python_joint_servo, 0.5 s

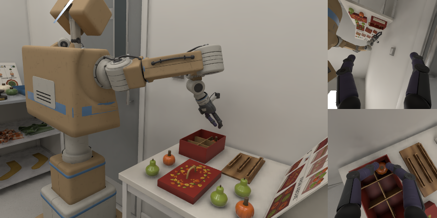R joints 115 54 -120 111 -70 -27 -101, 483 -432 127, 52 -28 -81, -44 -90 3, 14, tips 0 -16 146, 0 15 146. L joints 32 82 5 118 -55 50 8, 333 264 366, 23 -91 -35, 91 32 -26, 126, tips 0 75 146, 0 -74 147. Torso joints 498. Base. Camera -451 -858 450, 75 61 -25, 64 -77 5
right.servo_j([1.999, 0.941, -2.093, 1.936, -1.230, -0.472, -1.755])
right.gripper.move(0.014)
right.move_thumb(0.000, -0.016, 0.146)
right.move_index(0.000, 0.015, 0.146)
left.servo_j([0.564, 1.438, 0.085, 2.062, -0.957, 0.866, 0.133])
left.gripper.move(0.126)
left.move_thumb(0.000, 0.075, 0.146)
left.move_index(0.000, -0.074, 0.147)
torso.move(0.498)
base.move(0.000, 0.000, 0.000)

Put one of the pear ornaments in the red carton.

right.servo_j([2.007, 0.939, -2.088, 1.932, -1.241, -0.461, -1.755])
